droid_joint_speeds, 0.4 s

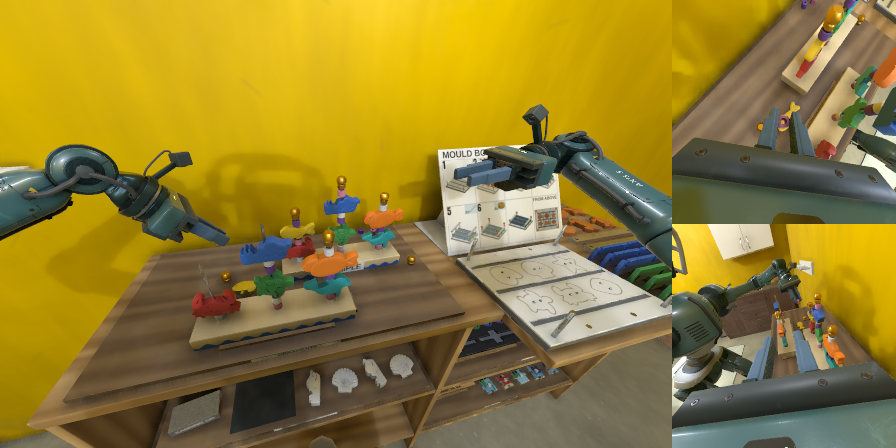R joints 82 52 -60 58 -24 99 -74, 510 -271 272, -14 98 -15, 99 15 0, 27. L joints 87 63 -71 106 -79 69 -12, 504 210 157, 36 -50 -79, -82 -58 -1, 16. Torso joints 281. Base. Camera 119 -5 412, 86 -4 -52, -5 -100 0

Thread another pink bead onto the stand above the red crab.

[0.01, 0.00, 0.00, -0.01, 0.00, 0.00, 0.01, 0.75, 0.31, 0.26, 0.02, 0.63, 0.04, 0.10, 0.63, 0.88, -0.005, 0.000, 0.000, 0.000]
